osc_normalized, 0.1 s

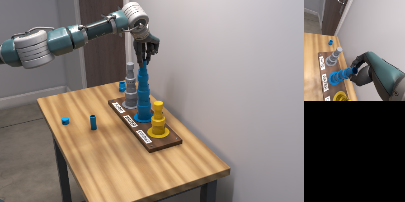R 465 -616 249, -1 1 -100, 96 26 0, 18, tips 15 30 124, 23 63 125, 6 62 125, -10 43 56, -22 42 51. Base. Camera -598 -1414 796, 72 51 -47, 58 -82 -1

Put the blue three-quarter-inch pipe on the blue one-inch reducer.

[0.002, -0.001, 0.005, 0.000, 0.000, 0.000, 0.94, -0.001, -0.037, 0.013, 0.004, 0.019, 0.006, 0.000, 0.023, 0.011, 0.000, 0.000, 0.000, 0.000, 0.000, 0.000, 0.000, 0.000, 0.000]
